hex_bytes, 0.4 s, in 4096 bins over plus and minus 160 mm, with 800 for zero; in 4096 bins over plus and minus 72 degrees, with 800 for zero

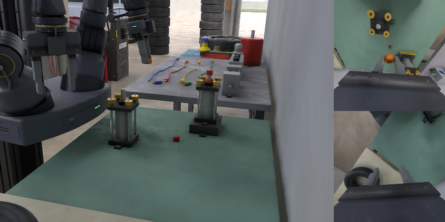R -244 198 724, 0 100 0, 84 0 54, 60. L -61 192 1067, 21 98 -4, 20 0 98, 29. Base. Camera 473, 1 33 95, 100 -3 0

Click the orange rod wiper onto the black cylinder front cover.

8037F97FF800800800756B575FA9E48067F9841FFF800800800
